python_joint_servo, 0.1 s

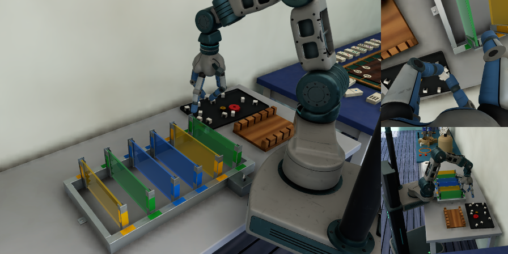R joints 77 -72 16 109 5 55 -10, 459 -213 148, 0 -5 -100, 100 1 0, 11, tips 0 -15 154, 97 0 156, 0 15 155, -98 0 156. Torso joints 585. Base. Camera 0 741 692, 40 -74 -54, -87 -49 2
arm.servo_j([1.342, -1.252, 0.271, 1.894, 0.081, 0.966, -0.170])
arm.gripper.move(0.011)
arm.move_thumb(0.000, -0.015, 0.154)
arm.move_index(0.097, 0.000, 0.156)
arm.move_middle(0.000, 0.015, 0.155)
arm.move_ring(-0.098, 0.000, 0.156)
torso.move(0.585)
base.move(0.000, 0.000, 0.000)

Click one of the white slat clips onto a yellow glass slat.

arm.servo_j([1.283, -1.350, 0.209, 1.974, 0.086, 0.950, -0.139])
arm.gripper.move(0.000)
arm.move_thumb(0.000, 0.010, 0.138)
arm.move_middle(0.000, -0.023, 0.124)
